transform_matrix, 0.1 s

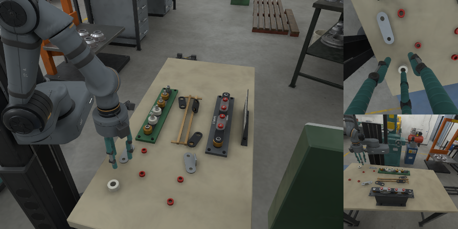R 306 -134 943, 0 1 -100, 98 22 1, 53. Base. Camera 489 -710 1581, -1 78 -62, 100 0 -1
matrix: -0.217 0.976 0.003 0.306 0.976 0.217 0.011 -0.134 0.010 0.006 -1.000 0.943; gripper: 0.053
base: 0.000 0.000 0.000

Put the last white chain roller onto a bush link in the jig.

matrix: -0.215 0.977 0.001 0.288 0.977 0.215 0.001 -0.178 0.001 0.001 -1.000 0.922
